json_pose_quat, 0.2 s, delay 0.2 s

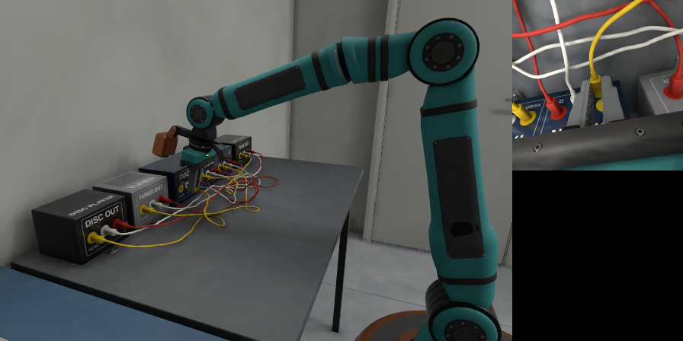R 766 -92 859, 23 -3 -97, 13 99 0, 12. Camera 361 769 1198, 24 -93 -29, -97 -25 1
{"arm": {"position": [0.766, -0.092, 0.859], "rotation": [0.117, 0.065, 0.991, -0.008], "gripper": 0.012}}

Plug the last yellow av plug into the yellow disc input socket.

{"arm": {"position": [0.768, -0.091, 0.858], "rotation": [0.119, 0.064, 0.991, -0.008], "gripper": 0.000}}
